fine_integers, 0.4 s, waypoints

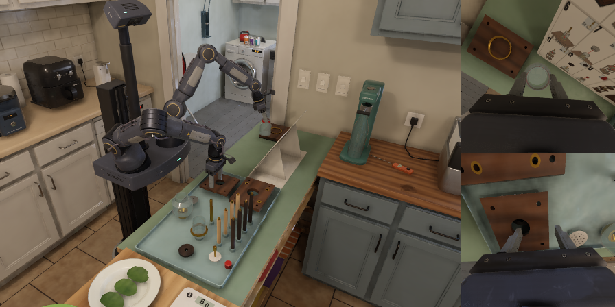R 452 -14 938, 0 0 -100, 4 -100 0, 68. L 448 555 1033, 32 17 -93, 48 -88 0, 47. Base. Camera 1094 -1046 1817, -41 75 -51, 87 49 2
45190,-1410,93765,31405,659,-31,6826,44804,55537,103298,-29082,-7408,-5551,4698,0,0,0

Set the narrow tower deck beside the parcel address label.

45207,-1397,93757,31402,658,-43,6826,45102,66391,101586,-27900,-9901,-5405,4109,0,-8,0
